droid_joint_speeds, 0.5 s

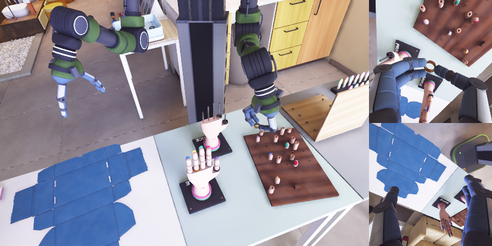R joints 3 14 115 -11 -91 -167, 564 -269 353, -1 0 -100, -94 35 0, 126, tips 0 -75 146, 12 74 147, -12 74 147. L joints 7 -5 112 -21 -82 -140, 452 297 199, -9 -9 -99, 65 75 -12, 13, tips 0 15 129, 12 -15 131, -12 -15 131. Torso joints 800. Base. Camera 1031 237 792, -67 -24 -71, -24 97 -10

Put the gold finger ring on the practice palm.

[0.00, 0.00, 0.00, 0.00, 0.00, 0.00, 0.00, 0.000, 0.000, 0.000, 0.000, 0.000, 0.000, 0.000, 0.000, 0.000, -0.63, 0.02, 0.27, -0.23, -0.50, 0.38, 1.00, 0.000, 0.000, 0.000, 0.000, 0.000, 0.000, 0.000, 0.000, 0.000, 0.000, 0.000, 0.000, 0.000]
